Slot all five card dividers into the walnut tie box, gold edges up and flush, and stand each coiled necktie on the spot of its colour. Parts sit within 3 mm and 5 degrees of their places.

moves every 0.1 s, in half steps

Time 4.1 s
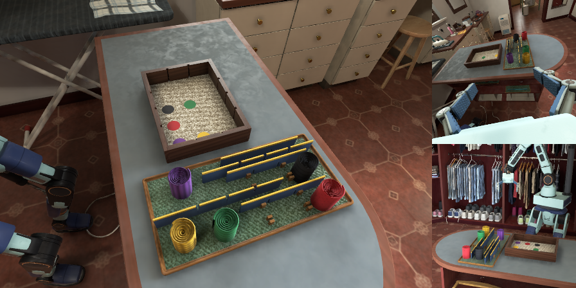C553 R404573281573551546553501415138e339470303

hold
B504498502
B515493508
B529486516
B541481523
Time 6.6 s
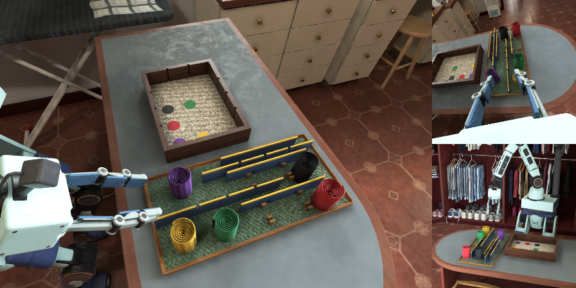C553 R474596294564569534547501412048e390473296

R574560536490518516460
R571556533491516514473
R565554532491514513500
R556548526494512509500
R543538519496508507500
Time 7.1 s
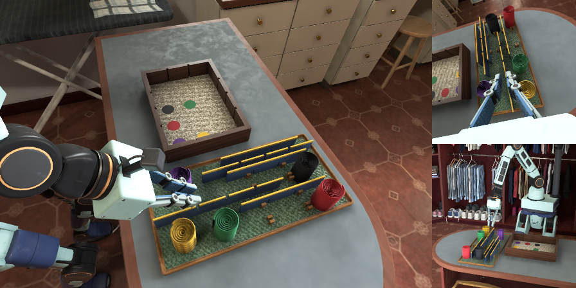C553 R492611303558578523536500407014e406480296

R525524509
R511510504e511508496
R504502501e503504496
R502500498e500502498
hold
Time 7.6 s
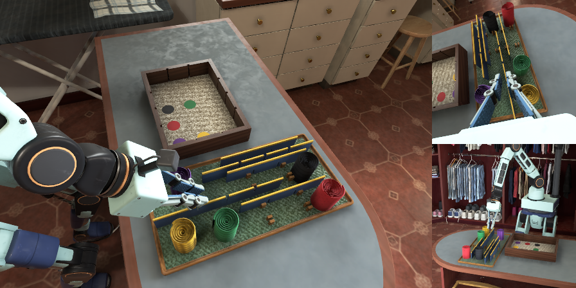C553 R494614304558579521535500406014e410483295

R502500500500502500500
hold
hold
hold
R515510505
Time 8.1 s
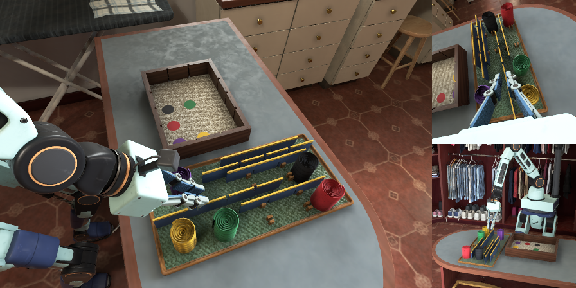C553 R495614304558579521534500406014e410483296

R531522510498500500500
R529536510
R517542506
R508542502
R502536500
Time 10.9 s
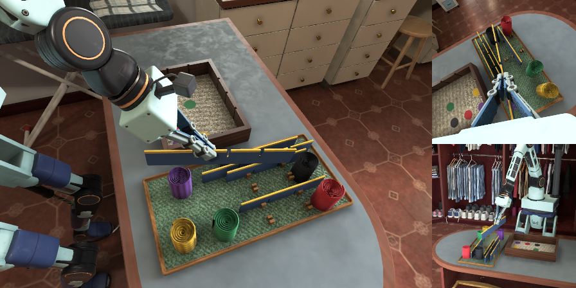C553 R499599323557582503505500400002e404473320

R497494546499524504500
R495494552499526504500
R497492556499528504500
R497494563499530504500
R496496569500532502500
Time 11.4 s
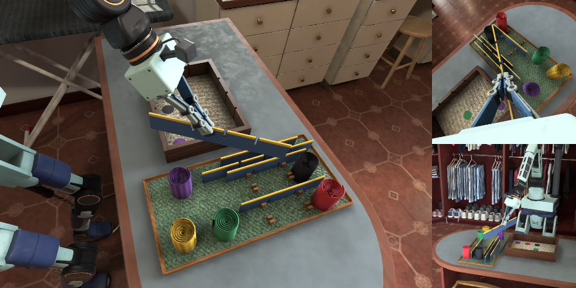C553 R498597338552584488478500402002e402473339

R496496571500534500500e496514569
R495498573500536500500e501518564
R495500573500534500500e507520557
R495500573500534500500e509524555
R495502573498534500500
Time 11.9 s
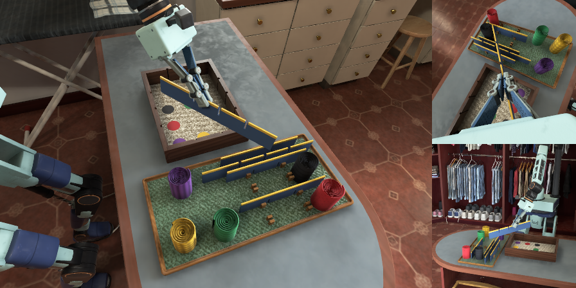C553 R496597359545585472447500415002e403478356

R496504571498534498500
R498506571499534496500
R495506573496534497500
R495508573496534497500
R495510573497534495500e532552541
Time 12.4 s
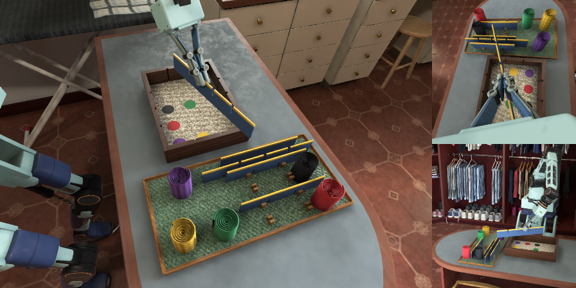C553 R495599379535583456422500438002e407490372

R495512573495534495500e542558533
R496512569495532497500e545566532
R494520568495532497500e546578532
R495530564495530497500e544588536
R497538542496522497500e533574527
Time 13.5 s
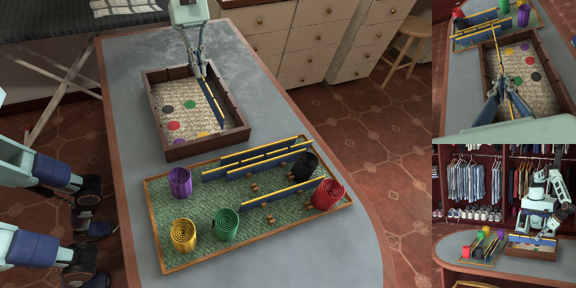C553 R493610398521579442406500466002e423517383

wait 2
R498502500
R496504501
R495508503
R498510502
R500510500502500502500
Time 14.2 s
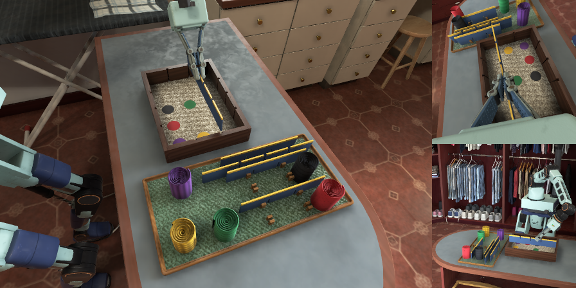C553 R492612399521579442406500466002e423517383

R500510500
R500510500
R500510500
R500510500
R500510500
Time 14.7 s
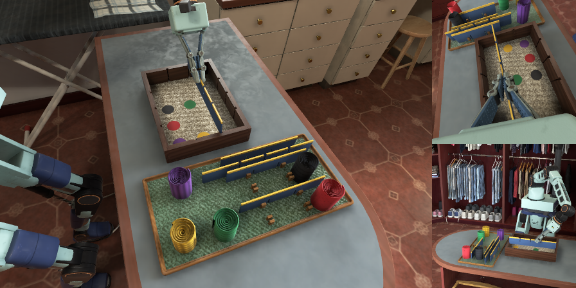C553 R492615399520579443406499466002e424519383

R500510500
R500510500
R500512500
R500512500
R500510500
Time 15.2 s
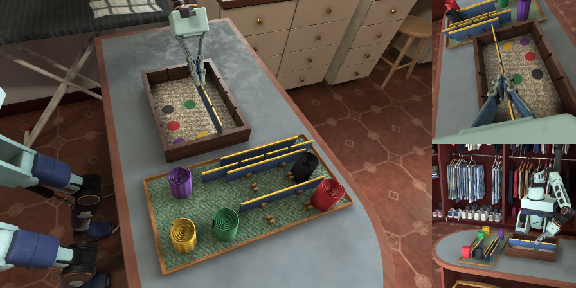C553 R492618399520579443406499466002e425521383

R500508500
R500510500
R500512500
R500510500
R500510500
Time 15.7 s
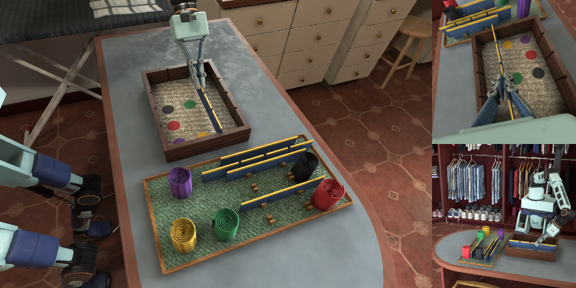C553 R492621399520579443406499466002e425522384

R500510500
R500510500
R500510500
R500510500
R500510500
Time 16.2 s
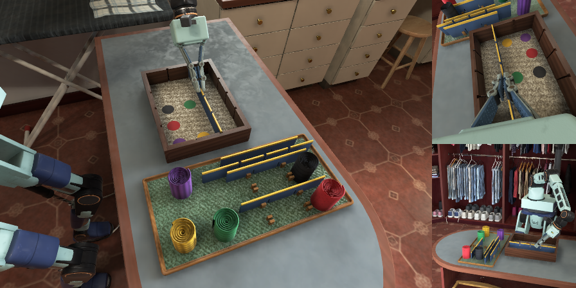C553 R492624399520579443406499466002e425524384

R500510500
R500510500
hold
hold
R500504500500500500514
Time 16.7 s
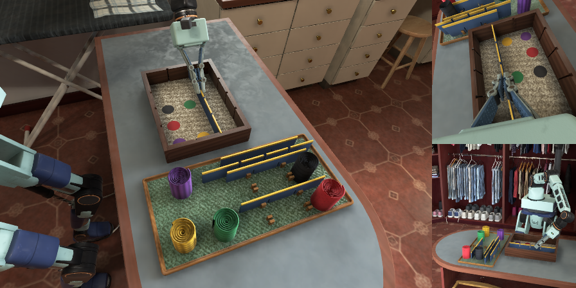C553 R492625399520579443406500466003e426525385

R500504500500500500508
hold
R500498500
hold
hold
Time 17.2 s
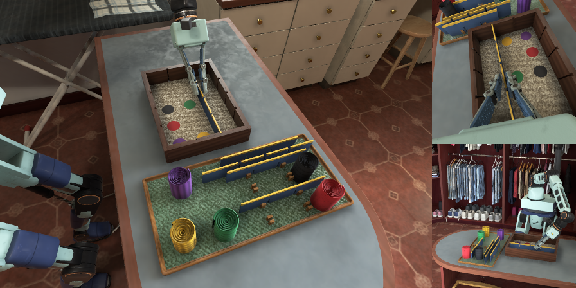C553 R492625399520579443406500466014e426525385

R500478500
R500454498
R505432487502492500500
R510426471505482503496
R514444460509474504500
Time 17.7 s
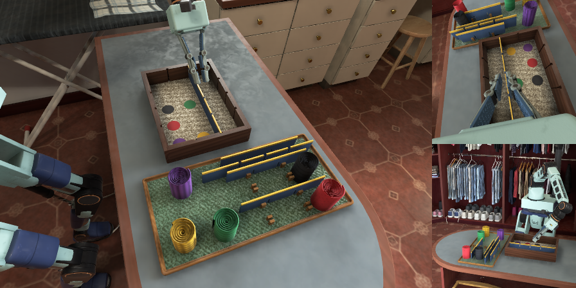C553 R494610394525581447410500457011e423513379

R520470453509470504500
R520488451509468506500
R520496451507466506500
R520500451507466506500
R520502451507466506500
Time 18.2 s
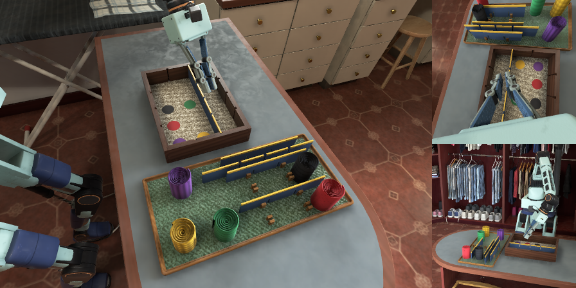C553 R500608381535586463428500431010e421496364

R521502449505466505500
R519500449503466505500
R519500449502466502500e492474458
R521500449502466502500e494478460
R521500449500466500500
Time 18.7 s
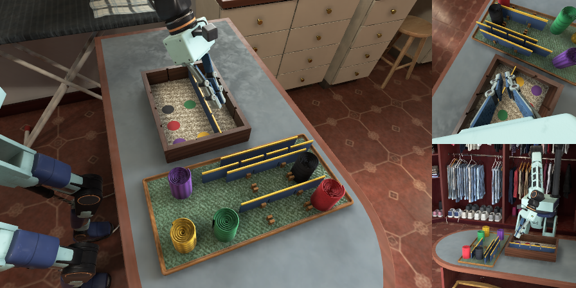C553 R505608367543588478454500411010e420488351

R521502447500466498500
R521502449499466496500
R521500449499466494500
R520500451500466492500
R520500451498468491500
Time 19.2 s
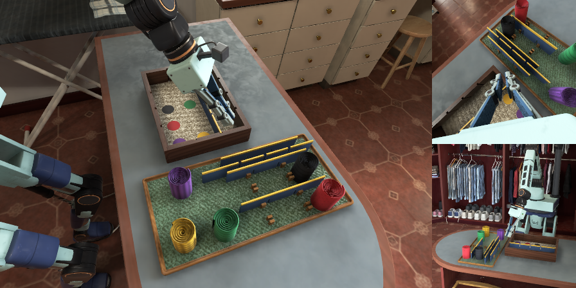C553 R511609353553585493486500401010e419484341

R519500455498470491500
R512506460502474492500e491504543
R512506460502474490500e493514574
R523496460501470486500e504522560
R526496454501470484500
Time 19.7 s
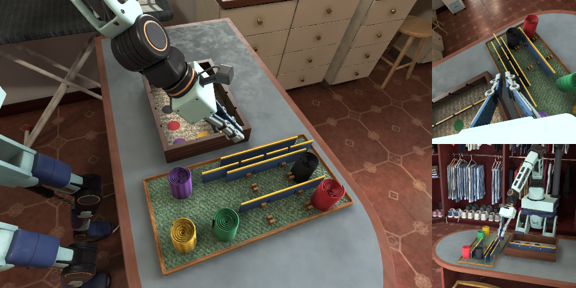C553 R516609341561579509514501401010e418487350

R524502454503470484500
R522506462503474486500
R519508469502478490500
R514510482502484492500
R510508492
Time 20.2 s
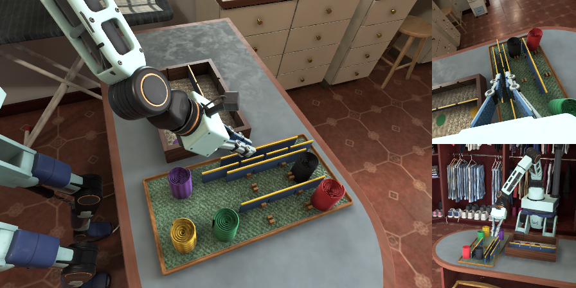C553 R521611333565572523534500406010e427493347

R504506499500498498500
R502504500
hold
hold
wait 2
R517506508
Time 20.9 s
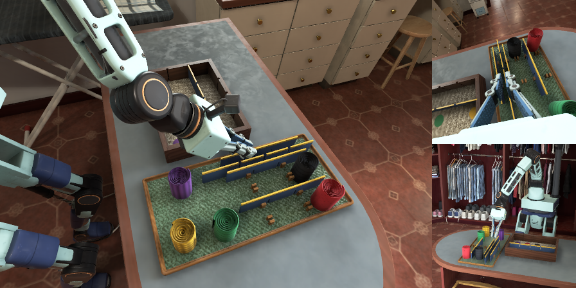C553 R521612333565572524534500406010e428495347

R534512513
R538522514
R532526513
R521528508
R509526504
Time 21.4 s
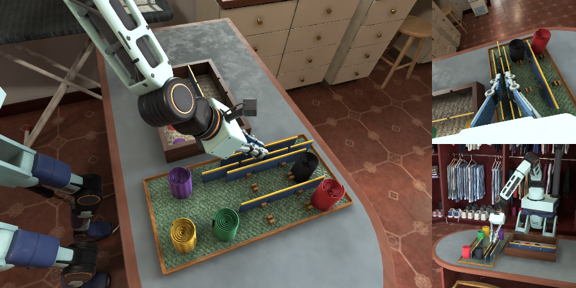C553 R530618336565572524534500406010e434501348

R502524500
R500522500
R500522500
R500522500
R500514500
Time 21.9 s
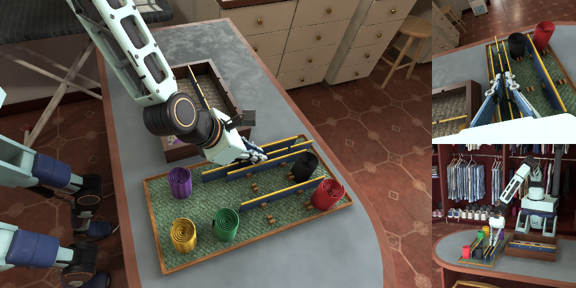C553 R530624336565572524534500406010e437506349

hold
hold
R500502500500500502490
hold
hold
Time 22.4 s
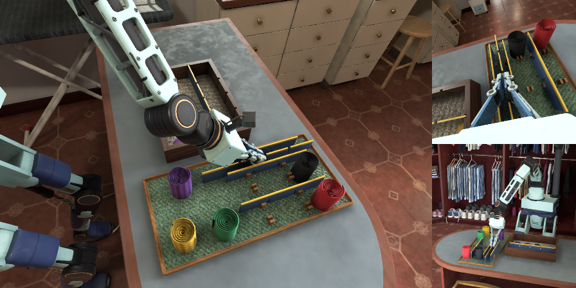C553 R530625336565572523534500406003e437506349

R500500500
Re501504506
hold
hold
hold
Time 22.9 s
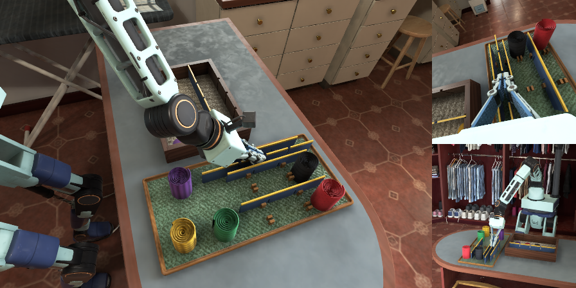C553 R530625336565572524534500406002e437507350

R500476500
R500450500
R498424500
R498410502502502500500
R487412512500510502500
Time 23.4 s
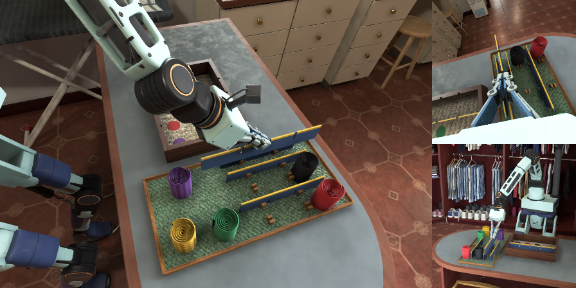C553 R529607336565572523532501405002e429496347

R477428524499520504500e435442517
R468454534499528506500
R463476539498534508500
R461488541499536506500
R461492541499534506500
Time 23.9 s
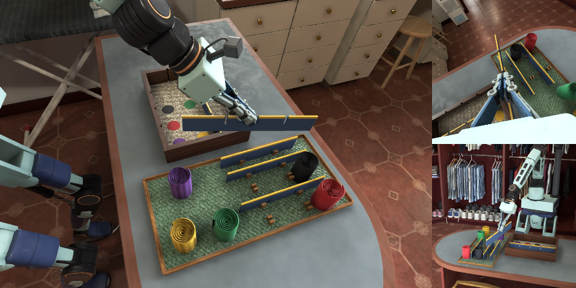C553 R520598346565576503504501400002e413484353

R459494539499534506500
R461494539501534506500
R459498539501534504500
R459498539501534504500
R457498540500536502500
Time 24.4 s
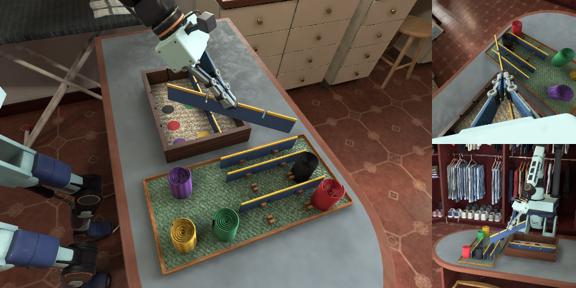C553 R509596357559579483471501404002e407480352

R459500541500536502500
R461502541500534502500
R459504541500534500500
R459504541500536498500
R461504541498536498500
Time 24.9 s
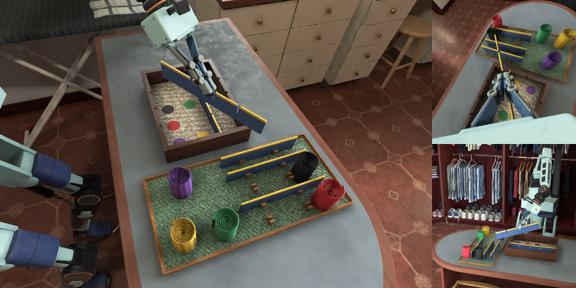C553 R497597368550579464440502420002e405482362

R461506539496534499500
R461508539496534497500
R459508541496536497500
R459508539495534497500
R461512539495534497500
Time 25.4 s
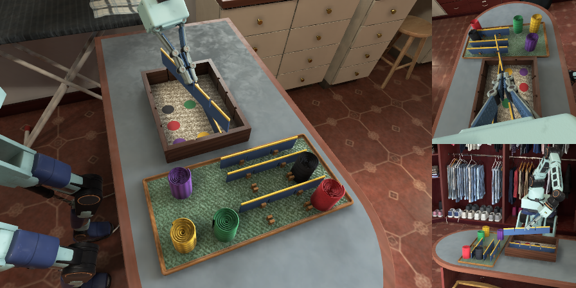C553 R486599379537576447417501444002e405490374

R461516539495534497500
R462524537495532497500
R465532534495528497500
R479538522496518499500
R492540509498508500500
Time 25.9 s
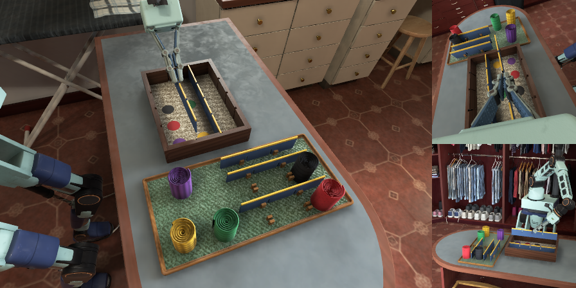C553 R478607388524572435406501465002e408503385

R498528500
R500512500
R500502500502500500500
hold
R500500500
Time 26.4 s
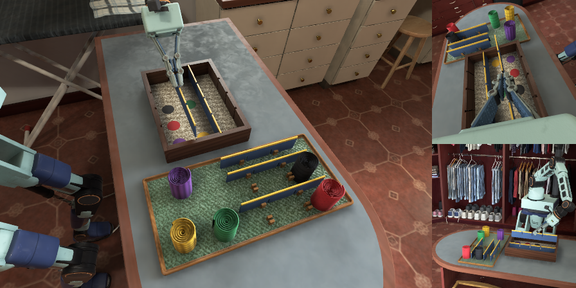C553 R478610387524573436406501466002e409505386

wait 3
R500502500
R500508500500502500500
R500510500
R500510500
R500510502
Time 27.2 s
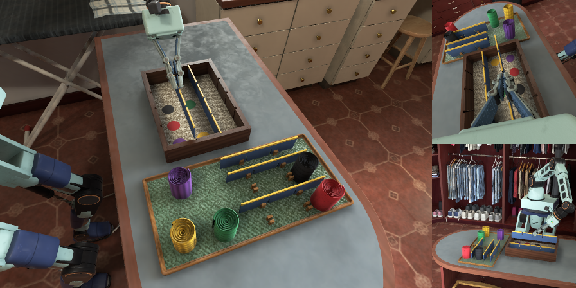C553 R477612387523573436406501467002e410506387

R500512500
R500512500
R500510500
R500510500
R500510500
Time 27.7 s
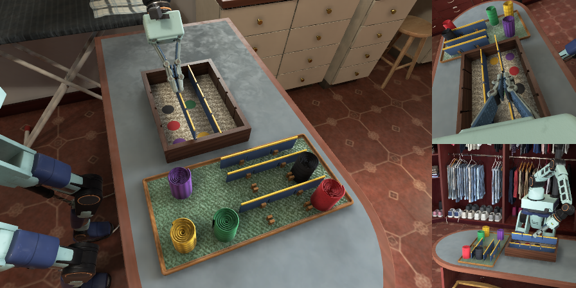C553 R477615388523573436406501467002e410508388

R500512500
R500510500
R500510500
R500510500
R500512500
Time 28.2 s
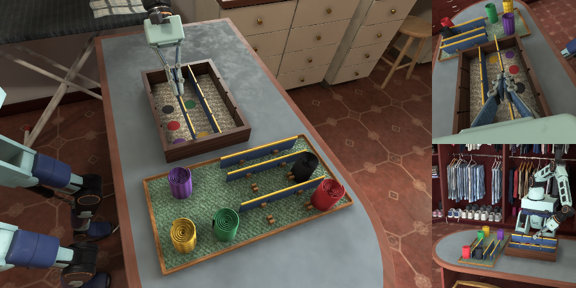C553 R477618388523573436406501467002e411510388

R500512500
R500510500
R500510500
R500512500
R500512500
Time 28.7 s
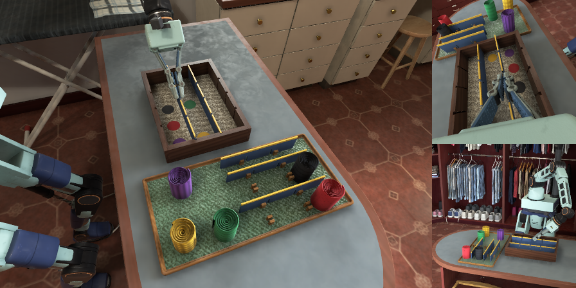C553 R477621388524573436406501467002e412512389

R500510500
R500510500
R500510500
R500512500
R500508500
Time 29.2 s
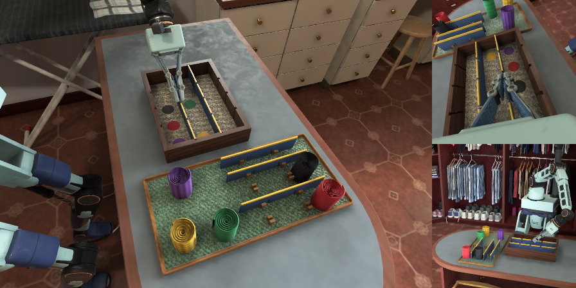C553 R478624388523573436406501467002e413514390

R500504500
hold
hold
R500502500500500500514
R500502500500500500508
hold
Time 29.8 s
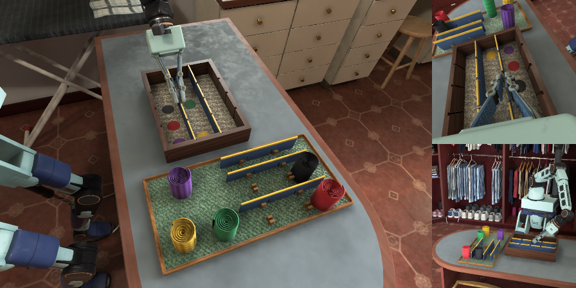C553 R478624388523573436406501466013e413514390

hold
hold
hold
R500474500
R502448498502498500500
R511436486505488503500
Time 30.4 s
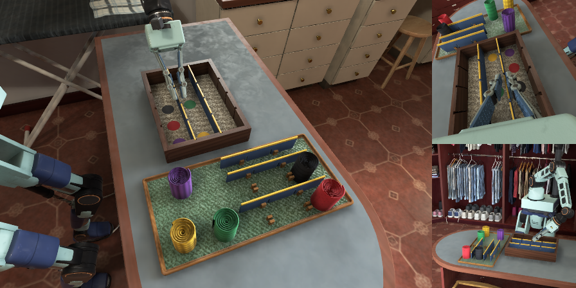C553 R478619387524573436406501466014e412510388

R522438474507476504500
R530454465511470506500
R532478464511466506500
R534494464511464506500
R532498464509466508500
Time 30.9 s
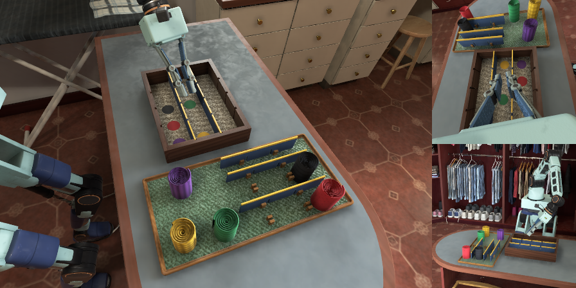C553 R485609379536580452420501441014e409493374

R532500462507466507500
R534502462507464506500
R532500462507462506500
R533500460505464505500
R535502460501464504500
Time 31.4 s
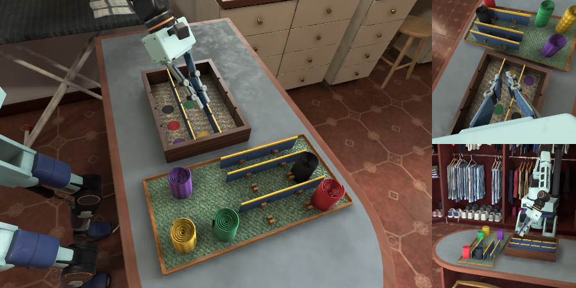C553 R495609368544585471444501417014e411486361

R534502462500464502500
R535500460500462500500
R535500458500462498500
R535500460501464496500
R534502462499464494500
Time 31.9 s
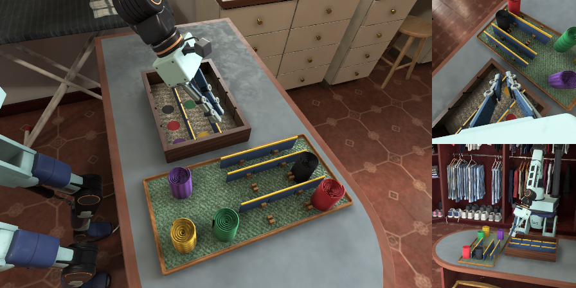C553 R504609357552584488477500403014e413483351

R530502465500468492500
R522502472499472494500
R524500472499472494500
R531498468500470490500
R536498465501468486500
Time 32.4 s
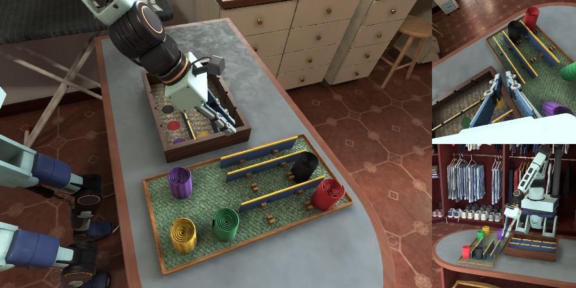C553 R512610348559581504507500400014e414490364

R538500465503466484500
R535504468503468486500
R530510473502474488500
R524510482502482490500
R516508491501490494500
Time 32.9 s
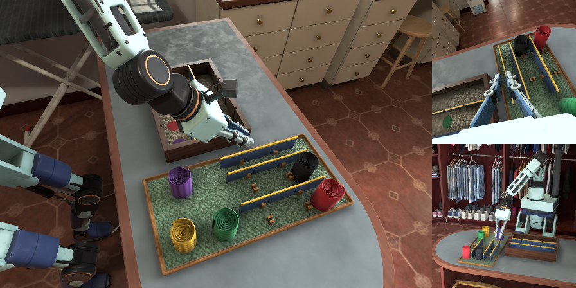C553 R521612340565573522533500405014e425499362

R506506499
R502504500
hold
hold
hold
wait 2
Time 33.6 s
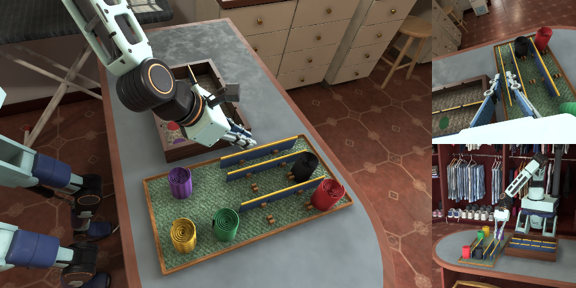C553 R521613340565573523534500406014e427500362

R517504508502500498500
R532510513
R538524514
R536530514
R525536509
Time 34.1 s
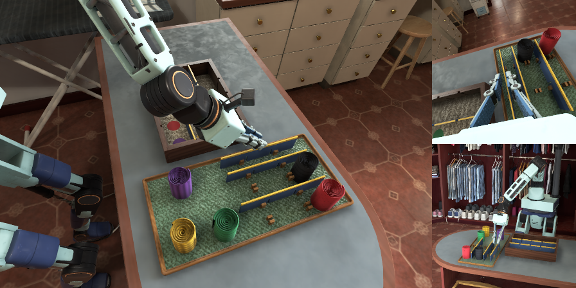C553 R530618343565572524534501406014e431506362

R509540504
R502536500
R500530500
R500518500
hold
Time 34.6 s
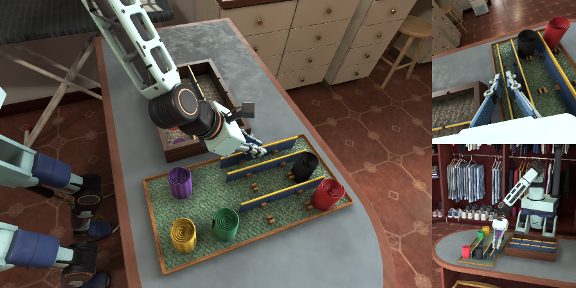C553 R531626343565572524534500406014e435513363

hold
hold
hold
R500500500500500500486
hold
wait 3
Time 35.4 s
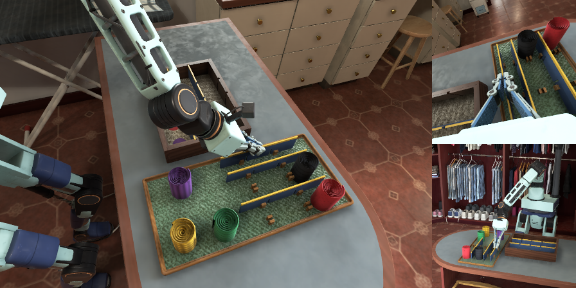C553 R531626343565572524534500406002e435513363

hold
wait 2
R500478500
R500456500e482468498
R498430500e473452494
R496416501e462438488
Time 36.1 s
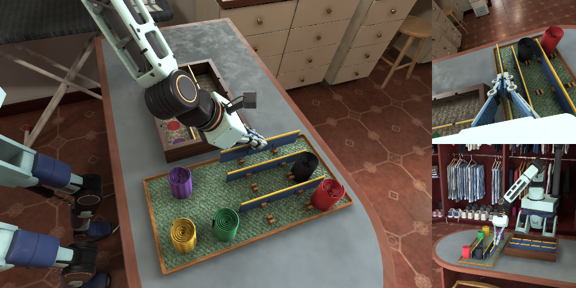C553 R530617343565572524534500406002e431506362

R484414509e451434490
R467428522
R443458537
R425484546
R418498551
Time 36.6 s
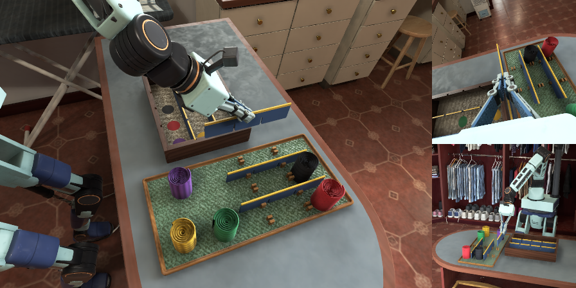C553 R518601351566572524534500406002e416490362

R418502553
R416504552e441476529
R418506551500498500500e443482529
R425516546e453494531
R437528538e468506536
